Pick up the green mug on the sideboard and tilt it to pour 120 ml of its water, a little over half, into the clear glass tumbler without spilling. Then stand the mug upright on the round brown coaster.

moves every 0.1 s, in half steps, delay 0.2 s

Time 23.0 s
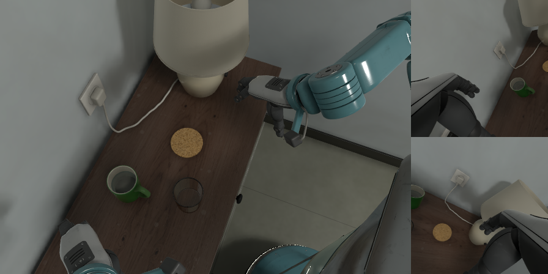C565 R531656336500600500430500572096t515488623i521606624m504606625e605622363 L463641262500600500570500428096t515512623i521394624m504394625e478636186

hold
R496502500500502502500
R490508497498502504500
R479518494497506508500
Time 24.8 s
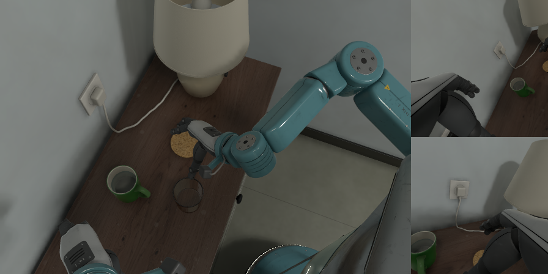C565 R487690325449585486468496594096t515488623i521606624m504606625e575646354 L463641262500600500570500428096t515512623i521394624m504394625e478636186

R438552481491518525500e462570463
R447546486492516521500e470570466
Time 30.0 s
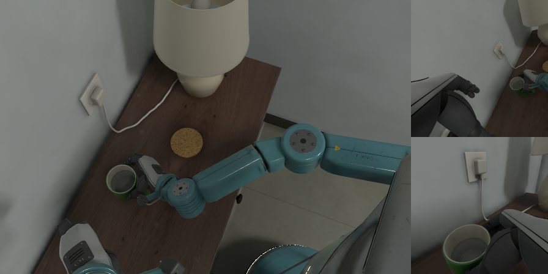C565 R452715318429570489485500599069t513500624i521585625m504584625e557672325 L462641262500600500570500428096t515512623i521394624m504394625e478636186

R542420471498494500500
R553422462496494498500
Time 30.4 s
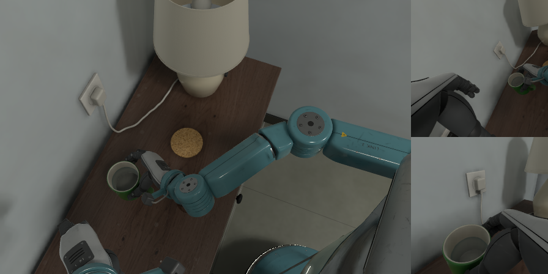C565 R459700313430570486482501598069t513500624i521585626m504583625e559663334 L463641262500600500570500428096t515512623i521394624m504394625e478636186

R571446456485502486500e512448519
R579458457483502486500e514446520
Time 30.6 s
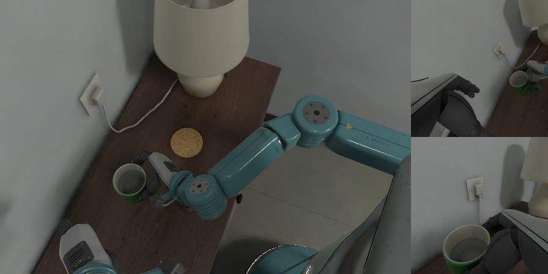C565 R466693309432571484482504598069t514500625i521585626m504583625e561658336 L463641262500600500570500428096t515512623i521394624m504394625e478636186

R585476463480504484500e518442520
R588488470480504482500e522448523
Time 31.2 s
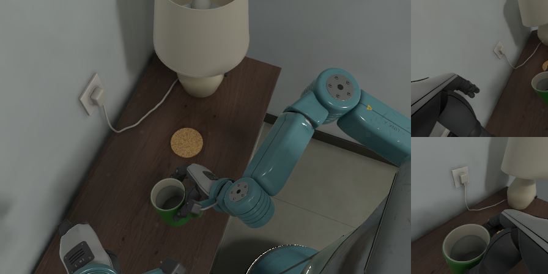C565 R491687298444578472487526596069t515500625i521585626m504583625e567644344 L463641262500600500570500428096t515512623i521394624m504394625e478636186

R543528509483500486500
R531528512487500488500
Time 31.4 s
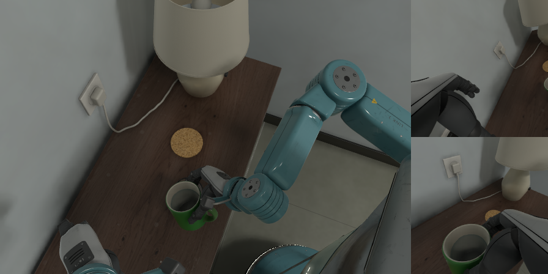C565 R499690298448579467489532594069t515500625i521585626m504583625e569646348 L463641262500600500570500428096t515512623i521394624m504394625e478636186

R519522510491500493500
R509514507494500495500
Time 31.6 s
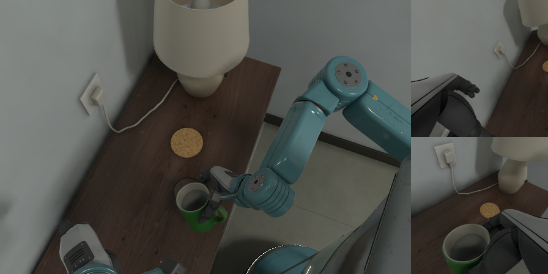C565 R503693299452579463491538592069t515500625i521585626m504583625e571648351 L463641262500600500570500428096t515512623i521394624m504394625e478636186

R504504504
hold
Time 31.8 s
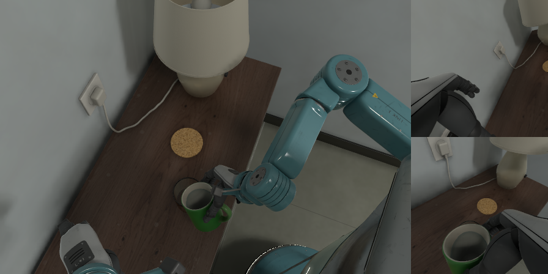C565 R504695299453579461492541591069t515500625i521585626m504583625e572649352 L463641262500600500570500428096t515512623i521394624m504394625e478636186

hold
hold
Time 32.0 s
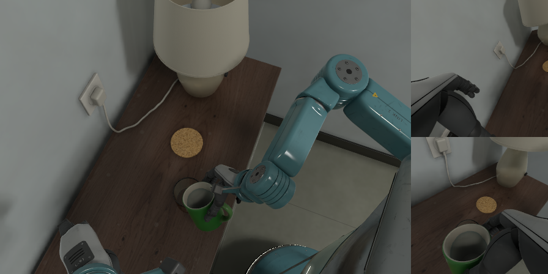C565 R505696300454579460492541591069t515500625i521585626m504583625e572650352 L463641262500600500570500428096t515512623i521394624m504394625e478636186

hold
hold
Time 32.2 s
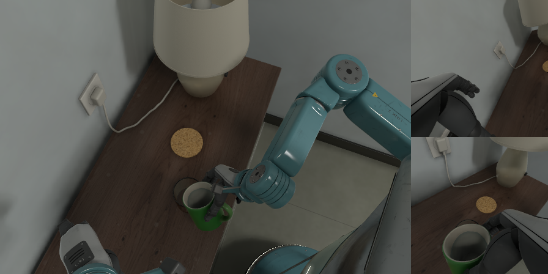C565 R505696300454579460492541591069t515500625i521585626m504583625e572650352 L463641262500600500570500428096t515512623i521394624m504394625e478636186

hold
hold
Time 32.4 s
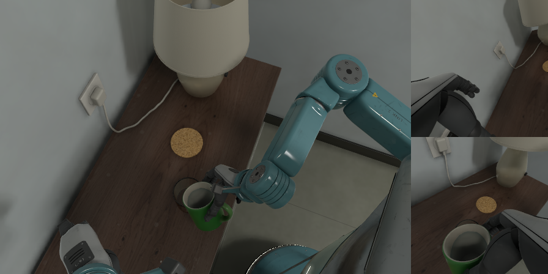C565 R505696300454579460492541591069t515500625i521585626m504583625e572650352 L463641262500600500570500428096t515512623i521394624m504394625e478636186

hold
hold
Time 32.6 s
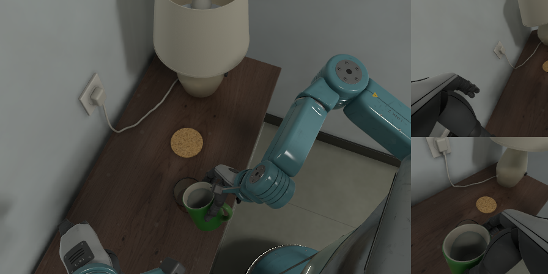C565 R505696300454579460492541591069t515500625i521585626m504583625e572650352 L463641262500600500570500428096t515512623i521394624m504394625e478636186

R500498502494500495500
R497498506489500491500
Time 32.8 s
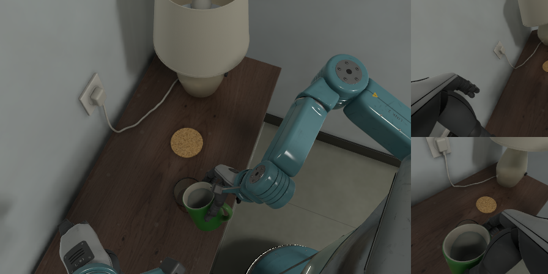C565 R505696300454579460492541591069t515500625i521585626m504583625e572650352 L463641262500600500570500428096t515512623i521394624m504394625e478636186

R493500511482500484500
R490502515476500479500
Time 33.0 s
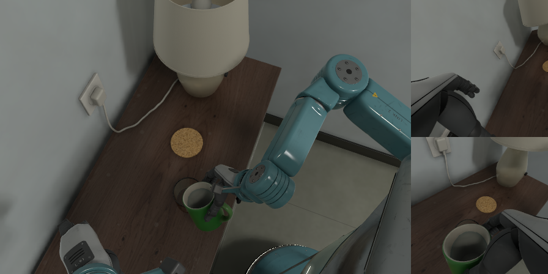C565 R505696300456579458493543590069t515500625i521585626m504583625e573650353 L463641262500600500570500428096t515512623i521394624m504394625e478636186

R490504515472500477500
R493510511470500476500
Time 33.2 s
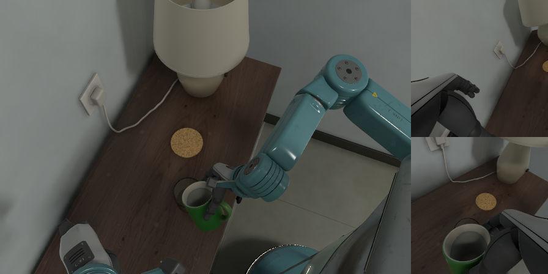C565 R504696301461579453496550587069t515500625i521585626m504583625e573652354 L463641262500600500570500428096t515512623i521394624m504394625e478636186

R495510507472500479500
R497508506474500479500
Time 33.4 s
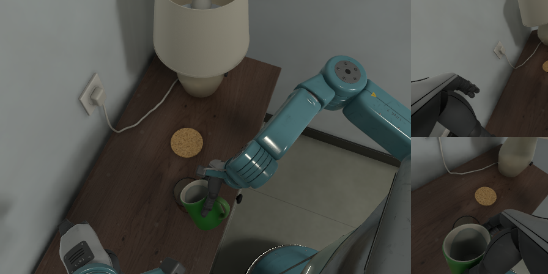C565 R503697302468577445501558581069t516500625i521585626m504583625e573654354 L463641262500600500570500428096t515512623i521394624m504394625e478636186

R497502506478500483500
R498502504483500486500
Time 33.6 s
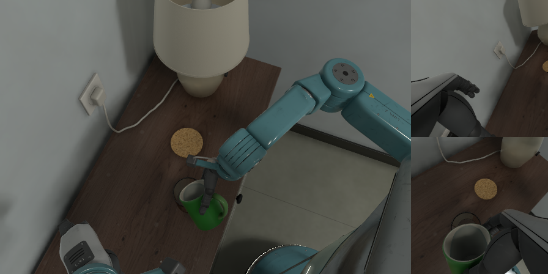C565 R503698302473574438506566575069t516500625i521585626m504583625e573657354 L463641262500600500570500428096t515512623i521394624m504394625e478636186

R498500504487500490500t502531498i499479497m501488498
R498498502489500491500
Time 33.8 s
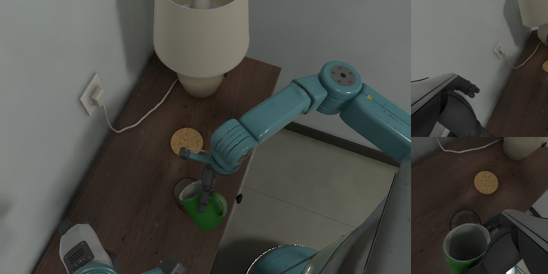C565 R503699303478570432510571570069t516500625i521585626m504583625e573658354 L463641262500600500570500428096t515512623i521394624m504394625e478636186

R498498504489500491500
R498498502489498491500
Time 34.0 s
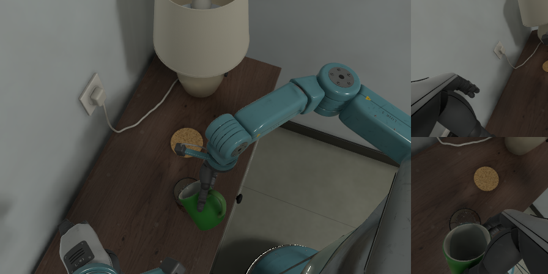C565 R502699303480568429512573567069t516500625i521585626m504584625e572659353 L463641262500600500570500428096t515512623i521394624m504394625e478636186

R500498504489500493500
R500496504489500493500
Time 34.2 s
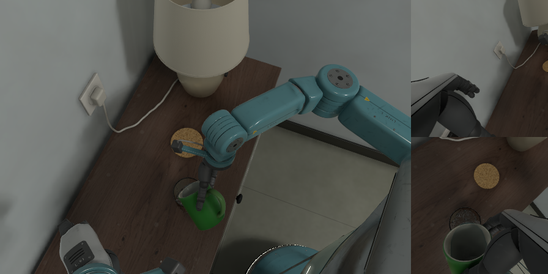C565 R502699303483566427515575564069t516500625i521585625m504584625e572660352 L463641262500600500570500428096t515512623i521394624m504394625e478636186

R498496504489500491500
R498498502489500491500
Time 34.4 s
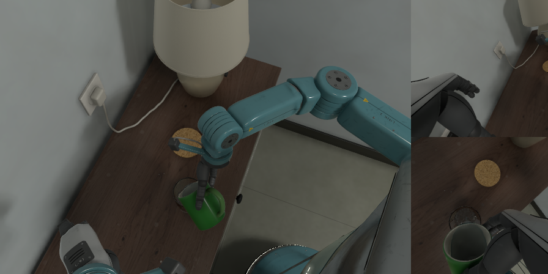C565 R502698303484563424517577561069t516500625i521585625m504584625e571660352 L463641262500600500570500428096t515512623i521394624m504394625e478636186

R498498504491500491500
R498498504491500491500t500531498
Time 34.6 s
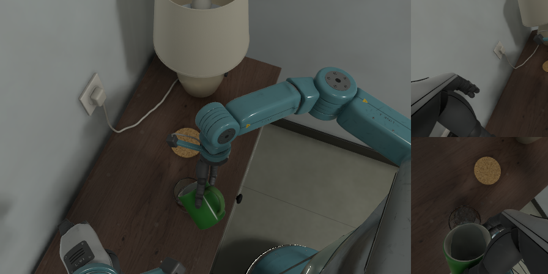C565 R502698303487561422520579558069t516500625i521585625m504584625e571661351 L463641262500600500570500428096t515512623i521394624m504394625e478636186

R498498504489500491500
R498498504489500493500e494496495
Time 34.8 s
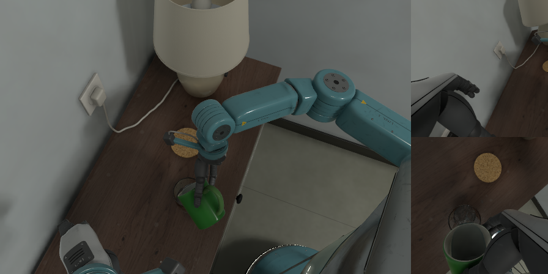C565 R502698304489559420522580556069t516500625i521585625m504584625e570661350 L463641262500600500570500428096t515512623i521394624m504394625e478636186

R500498500500500502500e504482504
R504498496513500512500e511478513
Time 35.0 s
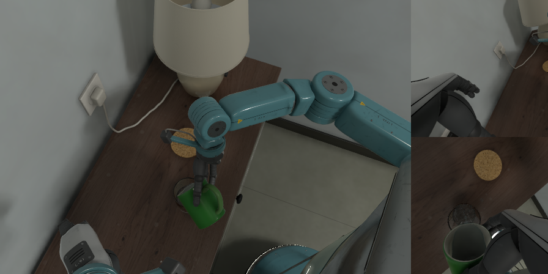C565 R502698304491556418525581552069t516500625i521585625m504584625e569661350 L463641262500600500570500428096t515512623i521394624m504394625e478636186

R509498493524500519500
R509500493528500523500
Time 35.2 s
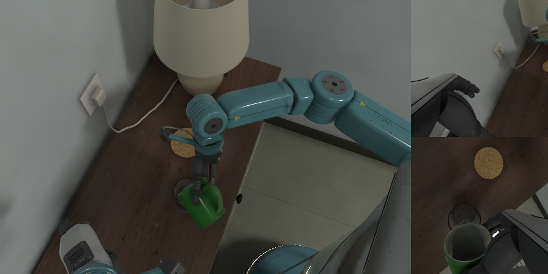C565 R501698304490557418523581554069t515500625i521585625m504584625e570659351 L462641262500600500570500428096t515512623i521394624m504394625e478636186

R507498493527500525500
R507494493527500525500
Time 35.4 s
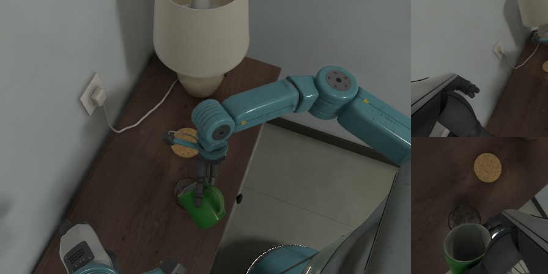C565 R502698303485563424517577561069t515500625i521585625m504584625e572657353 L463641262500600500570500428096t515512623i521394624m504394625e478636186

R507490493530500524500
R507486495530500524500
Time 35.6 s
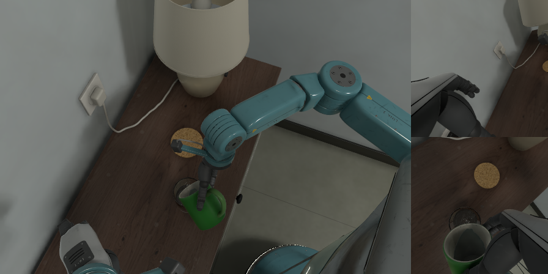C565 R503699303479569431510572569069t515500625i521585625m504584625e573655354 L463641262500600500570500428096t515512623i521394624m504394625e478636186

R511478495528500523500
R519470496526500523500
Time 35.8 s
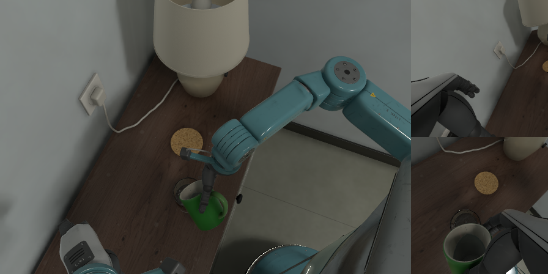C565 R503698302473574439504564576069t515500625i521585625m504584625e574651354 L463641262500600500570500428096t515512623i521394624m504394625e478636186

R526456501526500523500
R529448507526502521500
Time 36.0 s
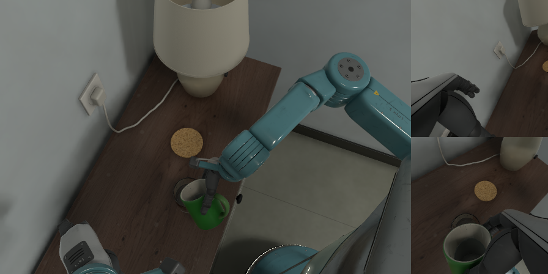C565 R504696302466577446499557582069t515500625i521585625m504584626e575648355 L463641262500600500570500428096t515512623i521394624m504394625e478636186

R528446521526502521500
R524452537526500521500
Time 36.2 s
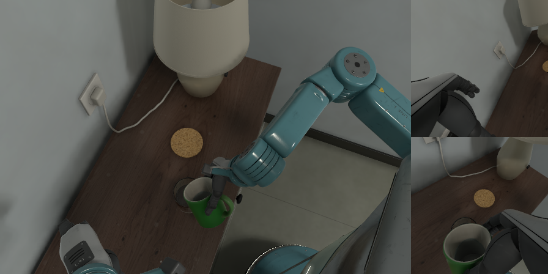C565 R507691303459579454495548587069t514500625i521585625m504584626e577643355 L463641262500600500570500428096t515512623i521394624m504394625e478636186

R514468556526500521500t503531499
R502484571524500519500
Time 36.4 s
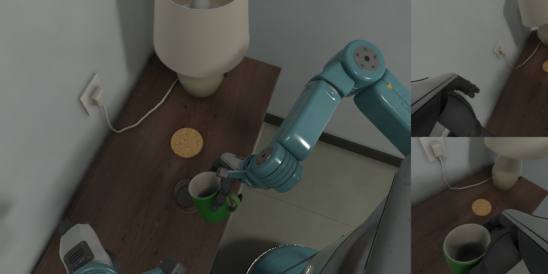C565 R509686306453580462492539592069t514500624i521585625m504584625e580639357 L463641262500600500570500428096t515512623i521394624m504394625e478636186

R491502579522500519500
R482514585520502516500
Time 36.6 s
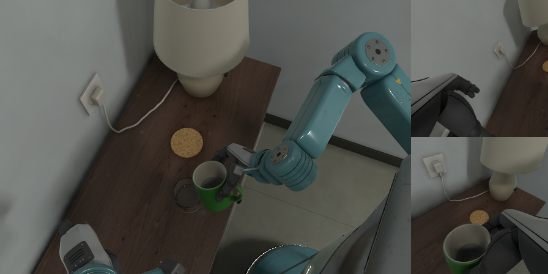C565 R510683312447579469489530595069t514500625i521585625m504584625e584637359 L463641262500600500570500428096t515512623i521394624m504394625e478636186

R476528586519502514500
R472538583517502514500
